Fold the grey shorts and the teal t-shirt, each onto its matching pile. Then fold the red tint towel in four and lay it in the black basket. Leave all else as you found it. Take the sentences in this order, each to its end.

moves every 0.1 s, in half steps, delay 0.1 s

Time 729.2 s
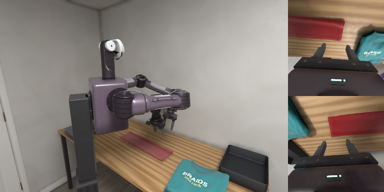C514 R529638513519596520426500568065e547550434 L548638534481596480573500432067e491542553

hold
hold
hold
hold
hold
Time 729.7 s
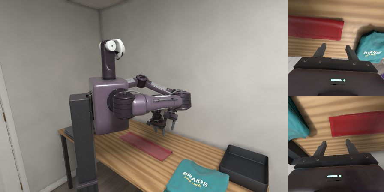C514 R530638512519596520427500568065e547550434 L549638533481596480573500432067e492542552

R499504497 L497504496
R500516496e500518500 L497514496e506520492
R500530496e500532500 L497530496e506534492
R499540497e500544500 L499542497e506546492
R498548499e500550500 L499548497e507552490
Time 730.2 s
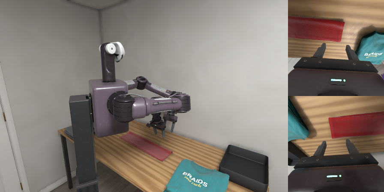C514 R530644511519596520426500568065e547553434 L548644533481596480573500432067e492546552

R498552499e500550500 L496550498e506552492
R499544497e500546500 L496544498e505548494
R499538497e501544498 L497540496e505546494
R497542496e500546500 L497542496e506548492
R497542496e500546500 L497540496e506548492
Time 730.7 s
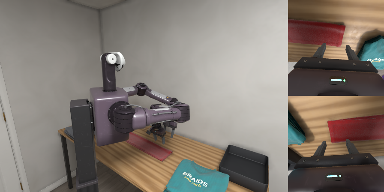C514 R530657512519596520426500568065e547567434 L548657533481596480573500432067e492559552

R498540499e500544500 L496540498e505544494
R498538499e500540500 L498538499e505542494
R499532497e500538500 L498532499e505542494
R499520497e501530498 L497520496e504532496
R499508497
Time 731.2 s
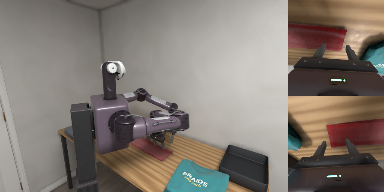C514 R530668512519596520427500568065e547578434 L548668533481596480573500432067e492570552

L497500496
hold
hold
hold
R498510499 L496510498
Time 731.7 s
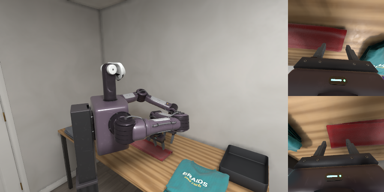C514 R530668512519596520427500568065e547580434 L548668533481596480573500432067e492572552

R498524499 L497522496
R498538499 L497536496
R497546501 L499546497
R497548501 L497550496
R498544499 L497544496
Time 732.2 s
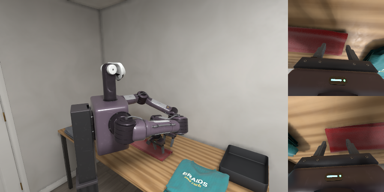C514 R530678512519596520427500568065e546584435 L548677533481596480573500432067e493576551

R498538499 L497536496
R496530498 L497530496
R499524497e497508505 L497526496
R499522497 L496522498
R499516497 L498514499
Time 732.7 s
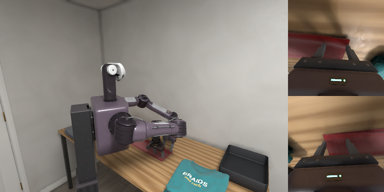C514 R530687512519596520426500568065e545590437 L548687532481596480573500432067e495583548

R499510497 L498510499
R499506497 L497506496500500500497
L497500496500500500509
hold
hold
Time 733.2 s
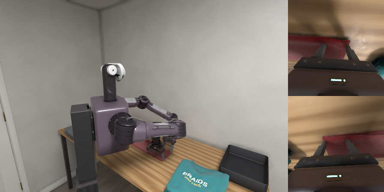C514 R530690512519596520427500568065e544591437 L548689532481596480573500432067e495585547

hold
hold
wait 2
L496500498
R499502497 L496502498
L496504498
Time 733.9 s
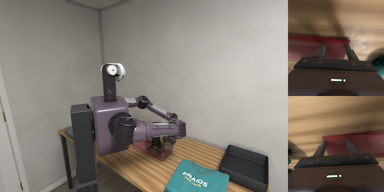C514 R530689512519596520426500568065e544591437 L548690532481596480573500432066e495585547

R498502499 L497504496
R498502499 L497504496
R499502497 L496506498
R499502497 L496506498
R499504497 L496506498
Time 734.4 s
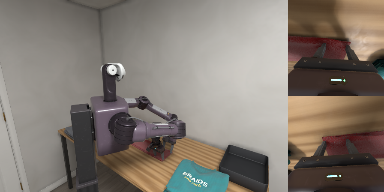C514 R530690512519596520426500568065e544592437 L548691532481596480573500432066e495586547

hold
R499502497
R499504497
L496506498
R499504497500500500496 L496506498500500500496
hold
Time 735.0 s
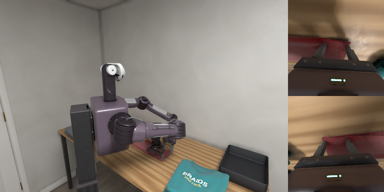C514 R530691512519596520426500568065e544592437 L548691532481596480573500432066e496587547

R499506497 L496506498500500500496
L496506498500500500497
R499504497
hold
R499506497500500500495 L496506498500500500497
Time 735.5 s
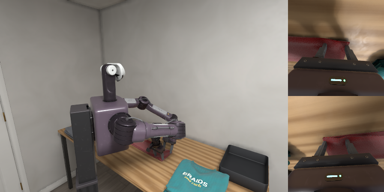C514 R530691512519596521426500568062e544592437 L548691532481596480573500432060e496587546

hold
R499504497
hold
R499506497499500502495 L496506498500500500495
hold
R499504497
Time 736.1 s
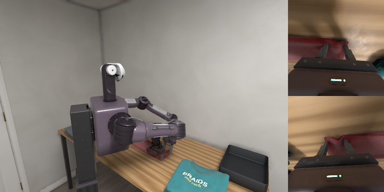C514 R530691513518596521426500568052e544592437 L549691532481596480573500432053e496587546

hold
R499506497498500499495 L496506498500500500495
hold
R499504497500500500500
hold
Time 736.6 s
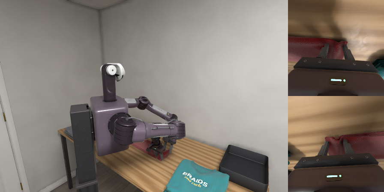C514 R530691513519596520426500568047e544592437 L549691532481596480573500432048e496587546

R499506497500500500496 L496506498500500500495
hold
R500506496500500500497
hold
R499506497500500500497 L496506498502500501495
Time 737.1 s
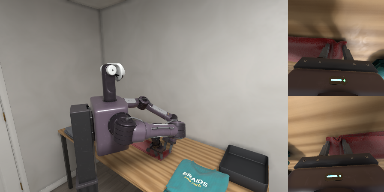C514 R530691513519596521426500568041e544592437 L549691532482596480573500432043e496587546

hold
hold
hold
R499506497497500501495 L496506500500498500495
hold
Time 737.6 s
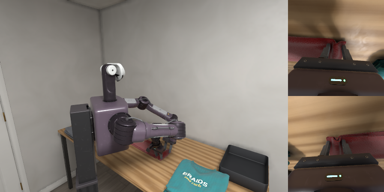C514 R530691513519596521426500568033e544592437 L549691532481596480573500432034e496587546

R499506497500500500500 L496508500500500500500
hold
R500506496500500500496 L496506500500500500496
hold
R499506497498500499497 L496506498500500500497
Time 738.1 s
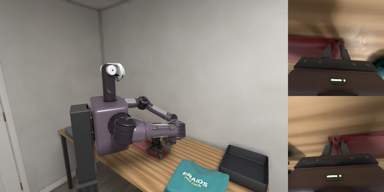C514 R530691513519596521426499568030e544592437 L549691532482596480573500432030e496587547

hold
R500506496500500500497 L496506500500500500497
hold
hold
hold
R500506496497500501495 L496506498502500501495
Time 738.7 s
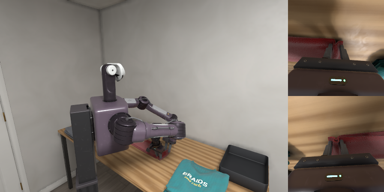C514 R530691513519596521426500568025e544592437 L549691532482596480573499432025e495587547

hold
hold
R500508496
R500508496500500500490 L496508500500500500490
R500506496500500500490 L496508500500500500490
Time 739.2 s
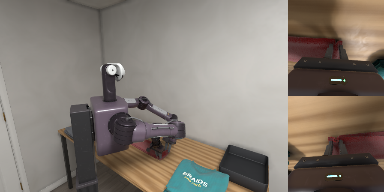C514 R530691513518596521426500567015e544593437 L549691532482596480573500432015e496587546

R500506496498500499493 L496506500499498502493
R500506496498500499493 L496506500499498502493
R500508496500500500493 L496508500500500500495
R500506496 L496508500502500501495
R501506494497500501494 L496508500502500501495
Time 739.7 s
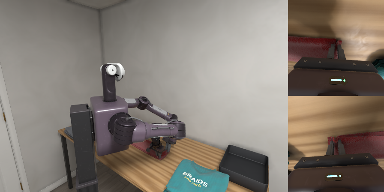C514 R530691513519596521426500567012e544593437 L549691532482596479574499432010e496587546

R501506494497500501494 L496506500500500500495
R500506496498500499495 L496506500500500500495
L496508500
hold
hold
L496506500
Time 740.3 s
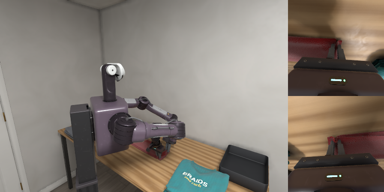C514 R530691513519596521426500568010e544593437 L549691532481596479573499432009e496587546

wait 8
R498502495 L495502502
R498498495499502502500 L493498501502500501500
R497490496 L492490503
R496482498 L494482504502502501500
R496478500500502500500 L495476502
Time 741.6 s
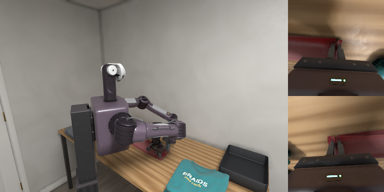C514 R530690513518596520427500568010e544592437 L548690533481596480573500432009e495586548

R496476500 L493474501
R493474501498500499500 L492472503
R494470504498498499500 L493470505501498498500
R491466504 L490466506
R488464505498496499500 L487464507498496499500
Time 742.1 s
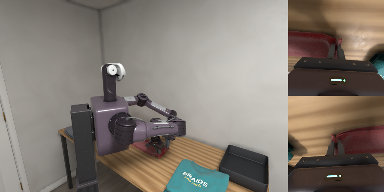C514 R529683514519596520427500569010e544589437 L547683534481596480573500432009e493581551

R487460507e495476515 L487460509
R487458509498496499500e495476515 L486456511500496500500
R487456507e497478510 L487454509501496498500
R488456505498496499500e497474510 L484454510499496497500
R490452506499496497500e494474513 L486452511
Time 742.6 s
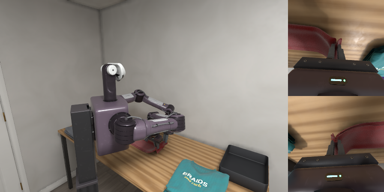C514 R526671517519596519425502566010e544583440 L543671537484596479575498434009e487574558

R490452506499496497500e496476512 L486452511498496499500e487470509
R494452504497494496500e496464509 L487452509498494499500e480462513
R496452500496490496500e491450513 L487452507497492496500
R496452498496488494500e488438510 L487452509496488494500
R498452499495488493500e487440509 L486452511496486491500
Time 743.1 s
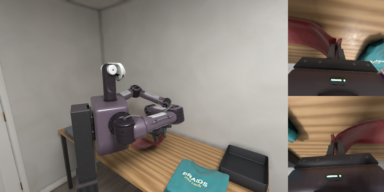C514 R524658518521596518421506561010e542573443 L540658540488596476579495439009e479565564

R498450499495486493500e487452507 L486448511496486491500
R500448500496486491500e483446507 L488446510495486493500
R501448498496486491500e479442505 L487450509495486493500
R501446498495486493500e476440504 L487446509496486491500e458480517
R499446497495486493500e471440504 L487446509496486491500e458474513
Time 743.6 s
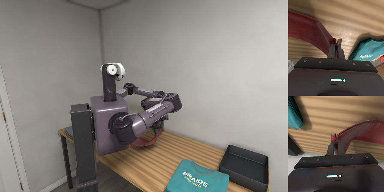C514 R524644519527595517415515550010e538556445 L536644543499595470586485450009e465562572

R501446498496486491500e470440503 L488446510495486493500e460482509
R501446498494486490500e469444500 L489444508495486493500
R501446498493486492500e471454499 L493444505497486492500
R501448498495486493500e470456496 L496446503497486492500
R504448497496488491500e467454495 L499448502496484491500
